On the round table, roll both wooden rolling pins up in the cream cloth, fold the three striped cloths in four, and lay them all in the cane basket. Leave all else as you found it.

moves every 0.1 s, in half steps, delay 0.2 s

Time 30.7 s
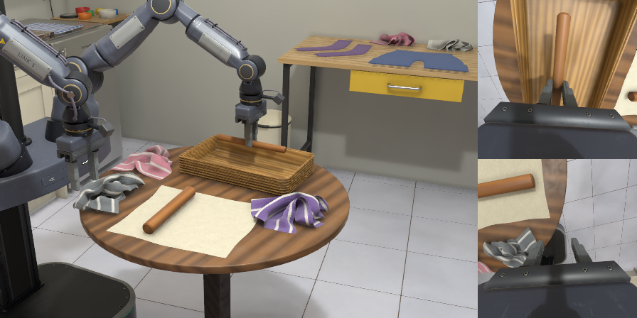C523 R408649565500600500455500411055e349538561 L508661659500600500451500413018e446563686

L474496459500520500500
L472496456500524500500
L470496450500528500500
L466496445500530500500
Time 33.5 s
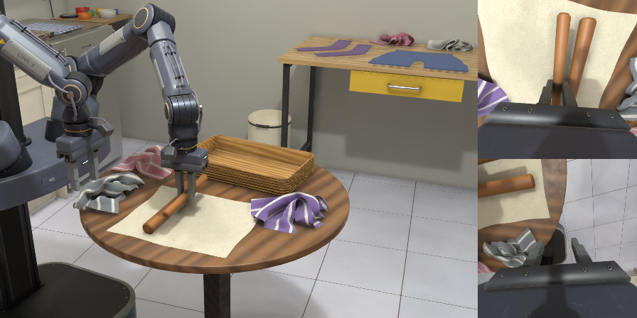C523 R408649565500600500455500411055e349538561 L465669585500600500407500537018e442570649

L498522504
L500524503
L498524504
L498522501
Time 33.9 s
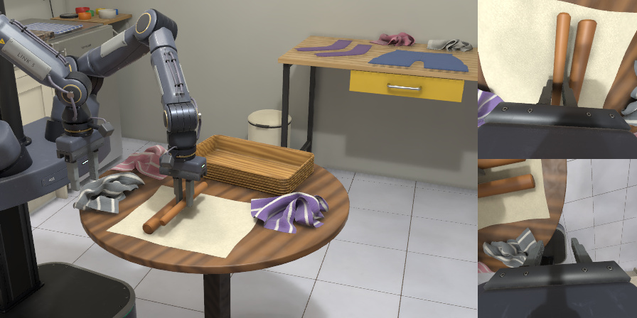C523 R408649565500600500455500411055e349538561 L464673584500600500408500540018e443573647

L500522503
L500520503
L498516501
L498510501
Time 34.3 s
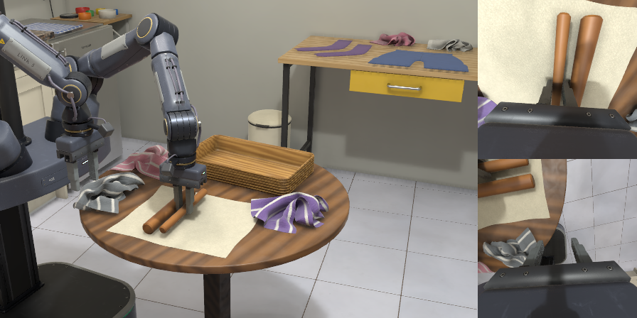C523 R408649565500600500455500411055e349538561 L464678584500600500408500540018e444576646

L498504501
hold
hold
L498502501500500500510
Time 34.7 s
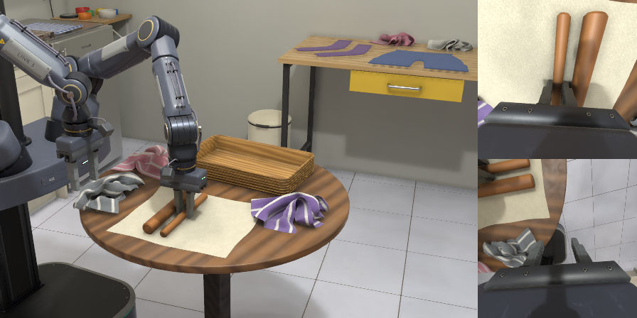C523 R408649565500600500455500411055e349538561 L464681584500600500408500540018e444577646

L498502501500500500507
hold
hold
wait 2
L498494501
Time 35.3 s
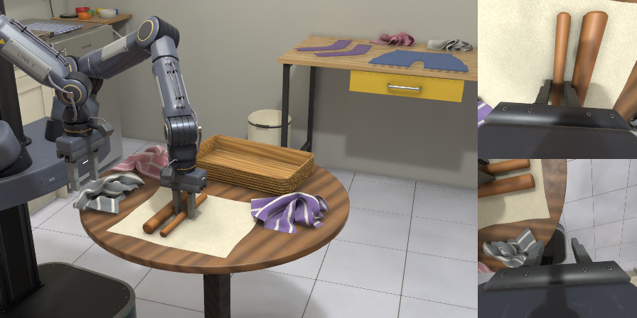C523 R408649565500600500455500411055e349538561 L464681584500600500408500540028e444578645

L498488501
L498480501
L498470501
L500464503
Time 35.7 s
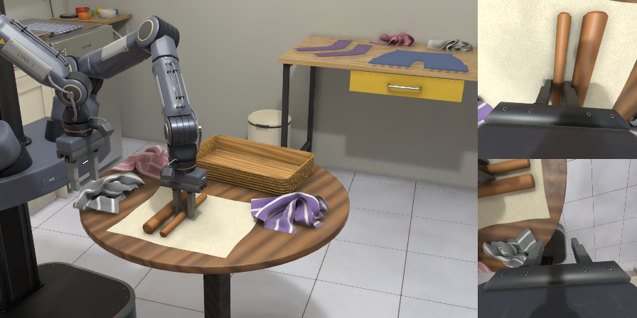C523 R408649565500600500455500411055e349538561 L464680584500600500408500540025e444577646

L500462503
L500466503
L498472501
L498482501
